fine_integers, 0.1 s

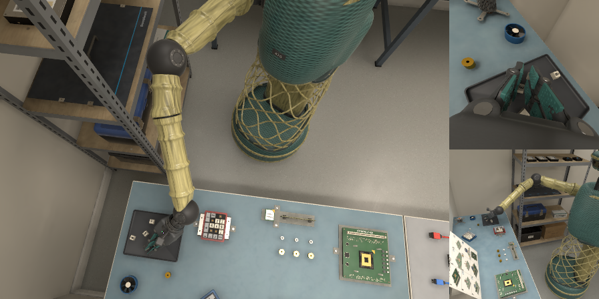R 1044 67 43, 75 -17 -65, -22 -98 0, 14. Base. Camera 874 268 1109, -26 -21 -94, -62 78 0
104417,6689,4328,27522,-3014,12780,1419,0,0,0

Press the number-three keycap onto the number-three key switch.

104442,6667,4293,27526,-3002,12772,28,-3,0,4
